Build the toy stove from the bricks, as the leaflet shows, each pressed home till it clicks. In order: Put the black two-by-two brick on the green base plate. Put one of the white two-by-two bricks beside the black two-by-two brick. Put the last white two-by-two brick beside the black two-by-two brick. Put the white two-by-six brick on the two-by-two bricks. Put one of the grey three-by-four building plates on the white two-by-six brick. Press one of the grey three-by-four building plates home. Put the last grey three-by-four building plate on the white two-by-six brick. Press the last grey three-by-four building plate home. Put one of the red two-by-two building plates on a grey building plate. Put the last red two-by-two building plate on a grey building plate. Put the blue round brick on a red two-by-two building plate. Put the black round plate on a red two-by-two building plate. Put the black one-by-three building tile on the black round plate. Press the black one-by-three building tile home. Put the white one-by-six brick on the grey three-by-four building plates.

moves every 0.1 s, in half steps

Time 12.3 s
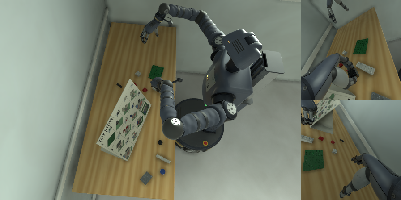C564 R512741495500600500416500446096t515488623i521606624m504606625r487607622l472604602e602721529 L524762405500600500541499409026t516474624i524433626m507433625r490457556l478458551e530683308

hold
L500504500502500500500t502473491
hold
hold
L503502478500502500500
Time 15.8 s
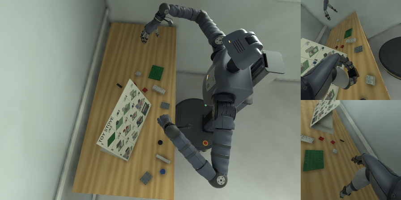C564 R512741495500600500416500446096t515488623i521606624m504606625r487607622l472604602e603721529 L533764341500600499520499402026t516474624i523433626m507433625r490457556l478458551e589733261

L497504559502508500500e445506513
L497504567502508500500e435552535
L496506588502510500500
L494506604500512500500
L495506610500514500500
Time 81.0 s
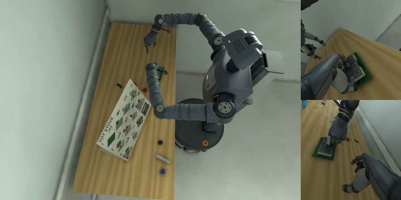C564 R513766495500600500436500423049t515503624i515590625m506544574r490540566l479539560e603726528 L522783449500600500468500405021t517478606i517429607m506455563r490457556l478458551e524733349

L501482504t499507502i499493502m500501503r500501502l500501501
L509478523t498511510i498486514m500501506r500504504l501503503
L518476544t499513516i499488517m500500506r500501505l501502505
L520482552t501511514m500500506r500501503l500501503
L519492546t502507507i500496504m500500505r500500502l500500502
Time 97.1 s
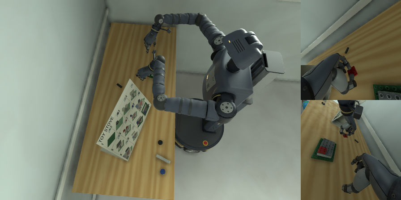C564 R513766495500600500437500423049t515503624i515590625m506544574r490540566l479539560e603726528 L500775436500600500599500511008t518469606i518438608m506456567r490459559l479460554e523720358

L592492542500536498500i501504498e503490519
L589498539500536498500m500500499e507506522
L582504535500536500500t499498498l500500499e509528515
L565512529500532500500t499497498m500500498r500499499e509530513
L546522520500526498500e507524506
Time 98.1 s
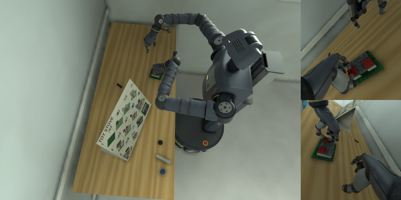C564 R513766495500600500437500423049t515503624i515590625m506544574r490540566l479539560e603726528 L526781447500600500595500470008t517469606i518438608m506456564r490458558l478459552e526731362

Lt500499499i501503498
Lm500500501r500500501l501500501
L498504500m500500502
L499508498i500503499
L499510498
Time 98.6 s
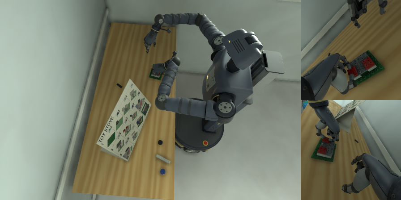C564 R513766495500600500437500423049t515503624i515590625m506544574r490540566l479539560e603726528 L526781447500600500596500470008t518469606i518437607m506456566r490458559l479459553e526731362

L498510500
L500510500
hold
hold
L500510500t500498499i501505498
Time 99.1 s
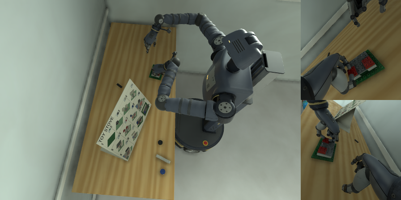C564 R513766495500600500437500423049t515503624i515590625m506544574r490540566l479539560e603726528 L526782447500600500596500470008t517469606i518437608m506456566r490458559l479459553e526731362

L500514500t500497499m500500498r500500499l500500499e505518497
L500518498t500496498i501506498r500499498e507524498
L500522498m500499498l500499498e507524498
L500520500t500495498m500499498r500499498e506518500
L500522500
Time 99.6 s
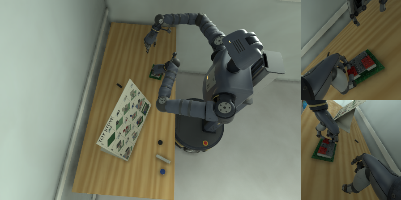C564 R513765494500600500437500423049t515503624i515590625m506544574r490540566l479539560e603726528 L526783447500600501596501470008t517469606i518437607m506455564r490457557l478458551e528736361

hold
hold
L500516500t500497499i500503499
L500510500t500500501i500501500
L500506500t500502500i500499500
L500502500t500504501i500497500
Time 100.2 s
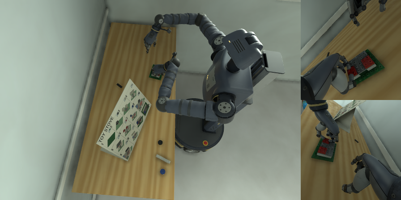C564 R513766494500600500437500423049t515503624i515590625m506544574r490540566l479539560e603726528 L526783447500600500596500470008t517469606i518437607m506455563r490457556l478458551e528736361

L500496500
L500488498t500502500
L501474494500502500500m500501503r500502502l500501502
L500462484500506500500i499499501m500500506r500502504l500501503
L500458461500512500500m500500506r500503504l501502506
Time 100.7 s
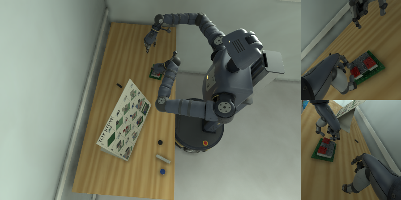C564 R513766495500600500436500423049t515503624i515590625m506544574r490540566l479539560e603726528 L526778446500600500595500468013t517473606i518434607m506456566r490459558l478459553e526734360

L500464434500514500500t500500501m500500506r500501505e477474430
L500474411500516500500m500501505r500500504l500500503e478476408
L499482399498516500500m500501504r500499503l500500502e484482391
L500488393498516500500r500500502l500500502e495488383
L500494393500516498500r500500502e505488375
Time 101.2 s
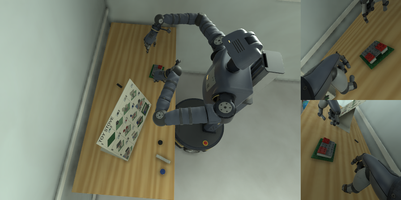C564 R513766495500600500437500423049t515503624i515590625m506544574r490540566l479539560e603726528 L526770422499600500589500455013t517473607i517433608m506457574r490459564l478460559e522729334

L500498393500516498500e516486372
L501498391500516500500r500500501e529482369
L501500391498518500500
L501502391498518500500l501501500
L500504393500516500500
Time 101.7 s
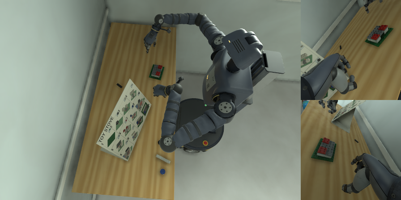C564 R513766495500600500437500423049t515503624i515590625m506544574r490540566l479539560e603726528 L526769393500600500581500441013t517473607i517433608m506457574r490460566l479461559e532726298

L500504393500516498500
L500504393499516498500
L501504391500516500500
L501504391500516500500
L499504390500516500500
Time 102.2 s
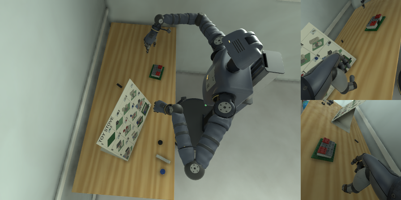C564 R513766494500600500437500423049t515503624i515590625m506544574r490540566l479539560e603726528 L527770364500600500571500430013t517473607i517433608m506457574r490460566l479461559e561718267

L500506393500516500500
L500508393500516500500
L500508393498516500500
L499508390498516500500
L499508392500516500500e585480489
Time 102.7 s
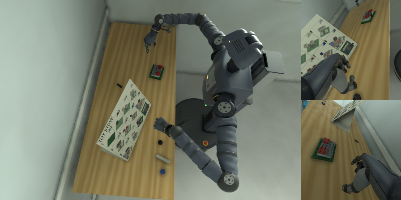C564 R513766494500600500436500423049t515503624i515590625m506544574r490540566l479539560e603726528 L527771334500600500560500420013t517473607i517433608m506457574r490460566l479461559e592707256

L500508393500516498500e571490495
L500508393500518500500
L501510391500518500500
L500510393498518500500
L500512395498518500500
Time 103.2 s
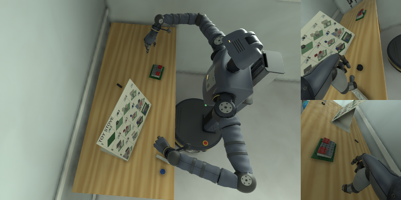C564 R513766494500600500437500423049t515503624i515590625m506544574r490540566l479539560e603726528 L527773305500600500548500412013t517473607i517433608m506457574r490460566l479461559e607705256

L500514393500518500500
L500516395500516500500
L500520401498516500500
L500526411498516500500
L500532434498514500500
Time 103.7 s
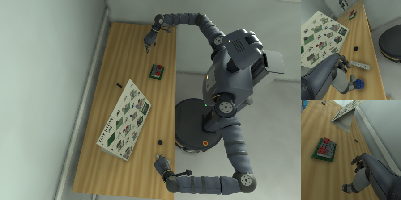C564 R513766494500600500437500423049t515503624i515590625m506544574r490540566l479539560e603726528 L527777278500600500534500406013t517473607i517433608m506457574r490460566l479461559e606706256

L500534459498510500500
L501524480
hold
hold
L500502500500500500500
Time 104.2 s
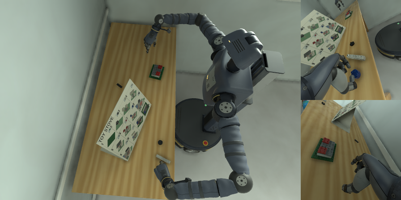C564 R513766494500600500437500423049t515503624i515590625m506544574r490540566l479539560e603726528 L527781272500600500529500404013t517473607i517433608m506457574r490460566l479461559e603707256

hold
hold
L500516500
L500528500500498500500
L500532500
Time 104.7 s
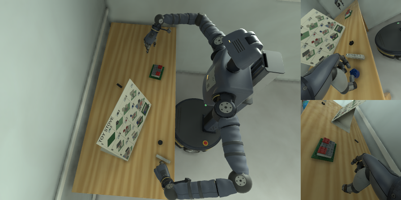C564 R513766495500600500437500423049t515503624i515590625m506544574r490540566l479539560e603726528 L527784272500600500530500405013t517473607i517433608m506457574r490460566l479461559e602707256

L500526500
L500516500
hold
hold
Lt500496499i500504500
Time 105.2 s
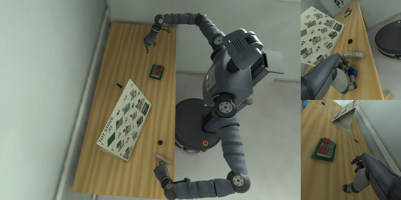C564 R513766494500600500437500423049t515503624i515590625m506544574r490540566l479539560e603726528 L527788272500600500530500405013t517473607i517433608m506457574r490460566l479461559e601707256

Lt500495499
Lt500496500i500505500
Lt500499500i500502500
Lt500501499i500502499
Lt501498498i501503498m500500497r500500497l500499498
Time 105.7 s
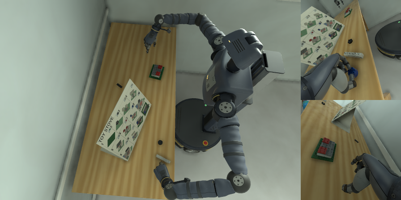C564 R513766494500600500437500423049t515503624i515590625m506544574r490540566l479539560e603726528 L527788272500600500530500405008t517470606i518437608m506457574r490460566l479461559e601707256

Lt500500499i500501499l500500497
L500498500t500498500i500502500m500500497r500500497
L500492502m500500497r500500497l500500498
L499480506500498500500i500503499m500500497l500499498e515502500
L498468514500494500500t501497499r500499498e525502500
